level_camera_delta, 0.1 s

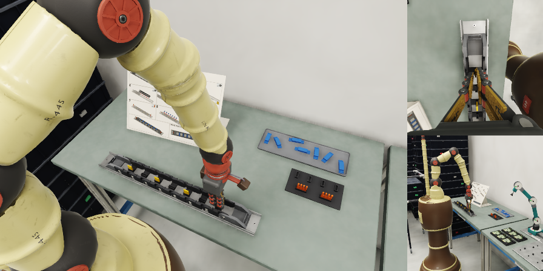R -10 767 389, -1 100 0, -44 0 -90, 8. Base. Camera 824, -6 75 66, 100 8 0

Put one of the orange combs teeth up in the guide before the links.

R528475504500500500514
